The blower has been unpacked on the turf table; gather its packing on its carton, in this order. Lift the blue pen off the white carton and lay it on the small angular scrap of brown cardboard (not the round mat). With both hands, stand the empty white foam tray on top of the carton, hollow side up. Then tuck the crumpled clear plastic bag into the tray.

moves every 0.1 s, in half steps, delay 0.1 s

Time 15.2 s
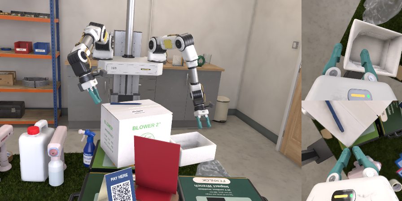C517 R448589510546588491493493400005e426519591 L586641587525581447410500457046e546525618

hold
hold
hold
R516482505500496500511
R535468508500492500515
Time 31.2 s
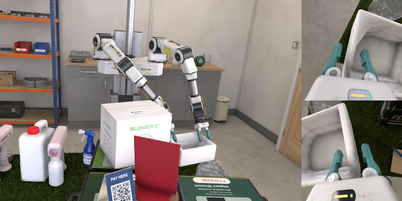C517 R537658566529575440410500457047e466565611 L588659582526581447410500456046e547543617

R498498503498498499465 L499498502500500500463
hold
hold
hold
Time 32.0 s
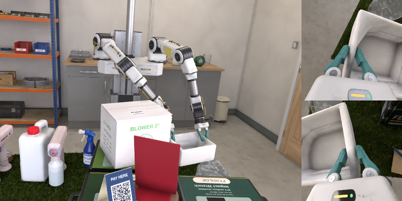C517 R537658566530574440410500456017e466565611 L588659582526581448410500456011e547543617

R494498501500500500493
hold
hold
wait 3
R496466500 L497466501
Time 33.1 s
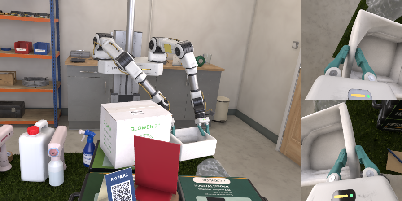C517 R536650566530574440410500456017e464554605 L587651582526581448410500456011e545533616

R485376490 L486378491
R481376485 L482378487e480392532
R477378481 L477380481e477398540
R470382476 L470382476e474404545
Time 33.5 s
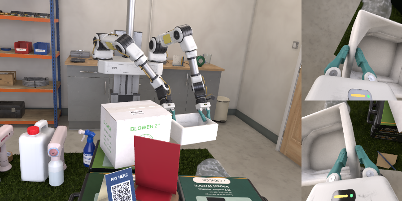C517 R534627564530574440410500455017e462530601 L585628580526581447410500456011e541511620

R466382471 L465382473e471410550
R463384469 L463384472e472418556
R461386468 L462386471500500500500e476426560
R459386467 L461386468e483434568
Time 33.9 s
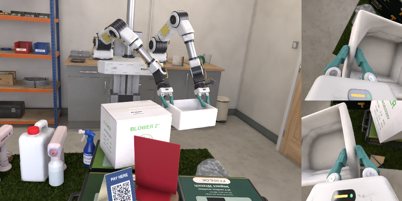C517 R528602559530574440411500455017e453512600 L579602575526581448410500456011e535493629

R458388466 L458388466
R452392460 L451392462
R446398454502500501500 L447398457500498500500
R435410445e438460515 L436410448e482478529
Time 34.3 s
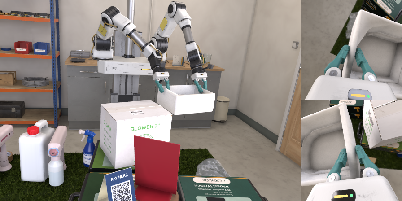C517 R521583553530574440411500455017e442498604 L572584569526581448411500455011e532481643

R426422437500500500500 L426422441e471486508
R416438430 L415436432e469496490
R412452426 L412452430e474504477
R407468422499500502500 L408470428e476514463
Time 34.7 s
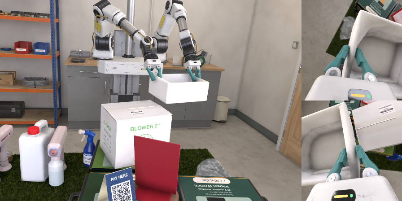C517 R507565541530575441411500455017e431491607 L557566557527581448411501454011e528478646

R407480420 L407482427498498499500e475520453
R405494421500500500500 L406494424e473530445
R405502421 L406502424e472536440
R405506421498500499500e442548473 L406506424
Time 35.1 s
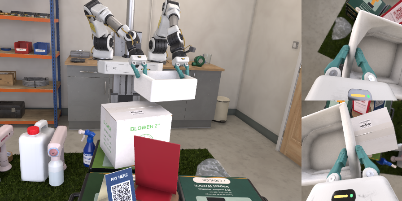C517 R490561525531575441411500454017e419493605 L540562542528581449412501453011e523481638

R405506421e444554472 L407508427
R409506423 L407508427
R413506428 L412508430499500502500
R429504441498500499500 L428506442
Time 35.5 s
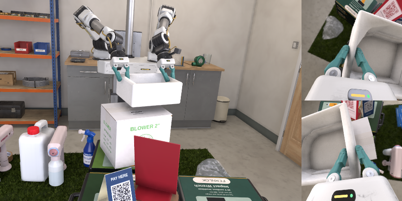C517 R471563509531575441412500453017e408503600 L522564527528581449412501453011e517490626

R447504457 L446504459497500501500
R471500479 L471500479
R489498495
R501496503
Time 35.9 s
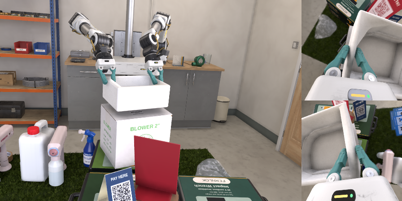C517 R460564500532574441412501453017e404510597 L510565517528581449412501453011e511499618

hold
hold
R502510501 L503512502
R501522503 L502524501
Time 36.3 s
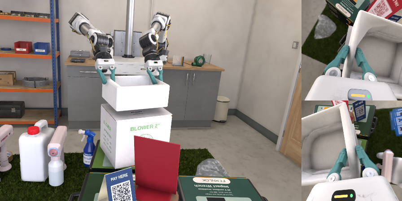C517 R460564500532574441412500453017e404510597 L510565517528581448412501453011e511500618

R501530503 L502532504
R501528503500500500524 L504528505500500500529
R500516504 L504516505
L502506504
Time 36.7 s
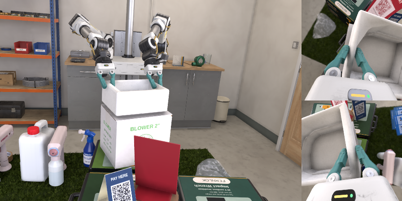C517 R460569500532574441412500453017e404512596 L510570517528581448412500453011e511501617

R498500503
hold
hold
hold
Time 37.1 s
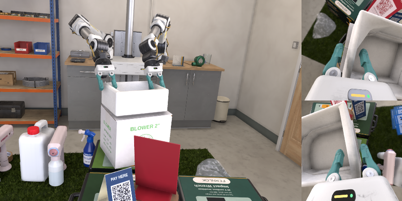C517 R460570500532574441412500453041e404512596 L510571517528581448412501453040e511502617

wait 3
R504498505 L504498505
hold
L504498505
hold
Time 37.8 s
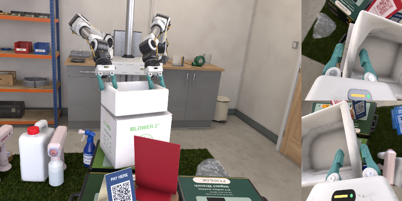C517 R460570500532574441412500453041e404512596 L510571517528581448412500453040e511501617

hold
hold
R497466508 L498470506
R492434516 L501442510498500499507
R472414532500504500500 L523426512495500497500
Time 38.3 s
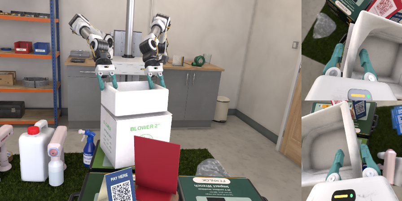C517 R460569500532574441412500453041e404511597 L510570517528581448412501453040e511501617

R450418549500506500500e459448545 L554436513490502496517
R431430560500510500500e447446561 L586462507485502493500
R418446566502512501500 L604488500482502491524
R412454568502512501500 L613510498482502491500
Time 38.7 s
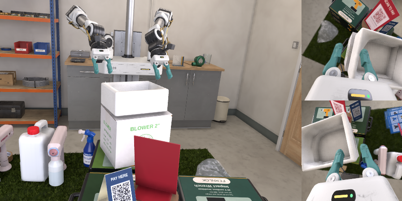C517 R451553508529574439410500456041e396500606 L519558519530577443411500454052e514494623

R410456568502512501500 L613518498482504491504
R408456570502512501500 L613524501482504491500
R408456570502512501500 L610526501484502492503
R410456571501512498500 L608530502484502492500
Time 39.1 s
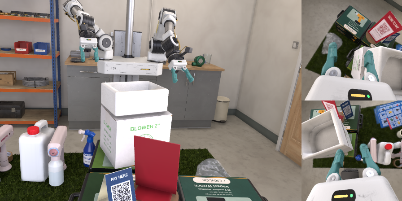C517 R434544521524574437407500464041e388490623 L540561518533568434410500456068e520493624

R410456571501512498500e459492588 L607536499484502492500
R408456570503514499500e458502585 L607542499485502493500
R412458565502512501500 L603542499487502494500
R428466554502510501500 L601540498487502494500
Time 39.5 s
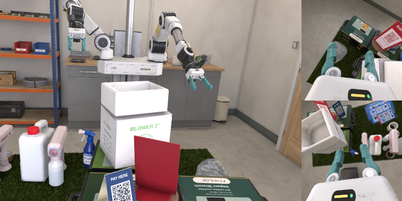C517 R416536534518574435404500472041e380487641 L561568518535559428410500456071e520499619

R448474541500506500500 L592536497485502493500
R472486525 L579532498488502493500
L558524499490502494500
R498498503 L533512500
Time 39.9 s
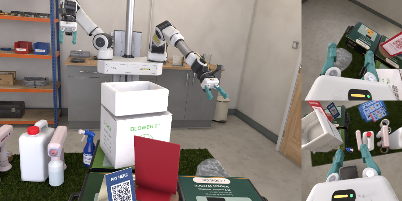C517 R405531542515574434403500477041e376488653 L579576517536553423409500458071e517513612

hold
hold
R500498504500502500500
hold
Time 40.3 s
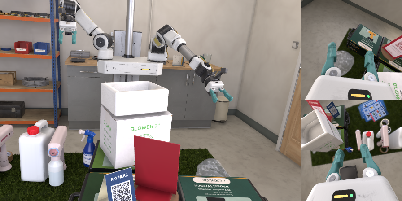C517 R404531542515574435403500477041e376489653 L584578517536550422409500458071e518517610

hold
hold
hold
hold
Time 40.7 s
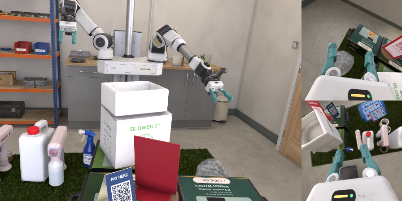C517 R404531543515574435402500478041e376488653 L584578517537550422409500458071e518517610

R501502503 L501504503
R501510503e500514496 L501512503e504514500
R501522503e500526496 L501522503e504524500
R501532503e501538498 L501532503e502536501
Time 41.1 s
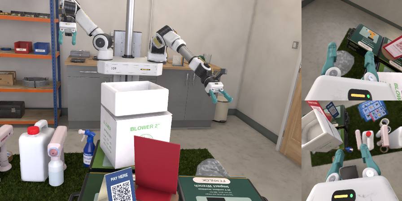C517 R404532543515574435402500478041e376489653 L584580517537550422409501458071e519518610

R501540503e501542498 L501540503e500544500
R501548503e500546496 L501550503e501552498
R501554503e500546496 L501554503e501554498
R501552503e500546496 L501552503e501554498
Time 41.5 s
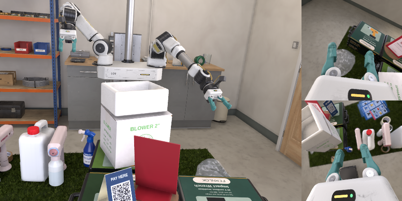C517 R404540542514574435402500478041e376497652 L584587517537550422409501458071e519526610

R502548504e501546498 L501548503e500550500
R501542506e499546497 L499542502e500546500
R500544504e499544497 L500544504e500546500
R501542503e500544496 L500542504e500546500
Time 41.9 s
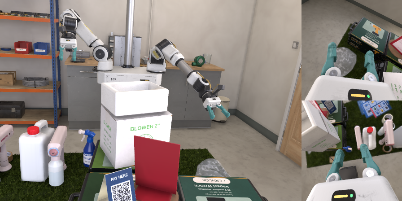C517 R404551543515574435402500478041e376506653 L584599517537550422409501458071e519536610

R501544503e500544496 L501544503e503548499
R501540503e502544497 L500542500e503546499
R501540503e502544497 L501540503e502544501
R501542503e500546496 L501542503e500546500
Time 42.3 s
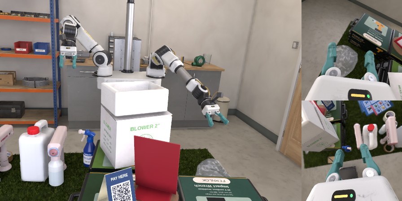C517 R404559543515574435402500478041e376515653 L584607517537550422409501458071e519545610

R501542503e500546496 L501542503e500546500
R501542503e499544497 L501542503e503546499
R501538503e502544497 L501538503e502542501
R502544504e499546497 L501546503e503548499
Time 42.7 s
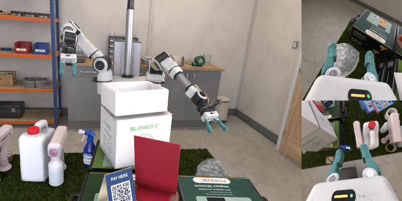C517 R404569542515574435402500478041e376523652 L584616517537550422409501458071e518553610

R501542503e500546496 L501544503e502548501
R501544503e500546496 L501544503e502546501
R501544503e502546497 L501542503e500546500
R501546503e501546498 L501546503e500550500
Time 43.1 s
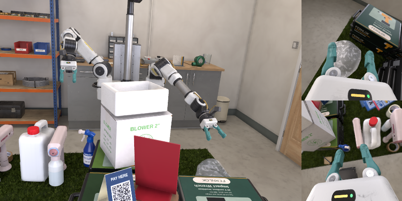C517 R404578543515574435402500478041e376532652 L584625517537550422409501458071e519562610

R501544503e500546496 L501544503e500548500
R501542503e499546497 L499544502e502546501
R501542503e499546497 L499544502e502546501
R501542503e501546498 L501542503e502546501
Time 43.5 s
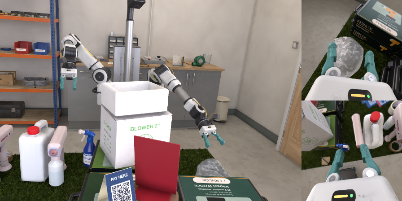C517 R404586543515574435402500478041e376541652 L584633517537550422409501458071e519571610

R501536503e501546498 L501536503e502542501
R501528503e501542498 L501528503e502534504
R501516503e501526498 L501518503e503522502
Le502510501
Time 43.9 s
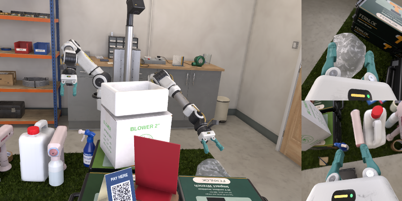C517 R404594543515574435402500478041e376550653 L584641517537550421409500458071e519579610

hold
R501500503
hold
hold
hold
